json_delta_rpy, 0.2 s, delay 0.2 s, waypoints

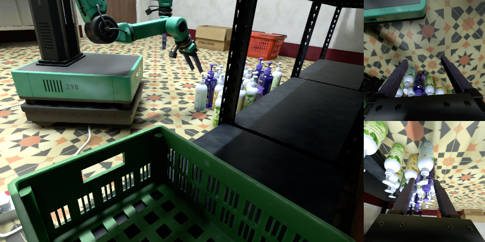R 488 32 227, 44 37 -82, -64 77 0, 45. L 329 182 300, 0 0 -100, 0 100 0, 80. Camera 375 -1008 492, 5 88 -47, 100 -3 6

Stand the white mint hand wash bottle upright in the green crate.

{"right": {"position": {"x": 3.7, "y": 4.8, "z": -5.4}, "rotation": {"roll": 0.7, "pitch": -0.4, "yaw": 0.1}}, "left": {"position": {"x": -0.3, "y": -0.6, "z": 0.5}}}
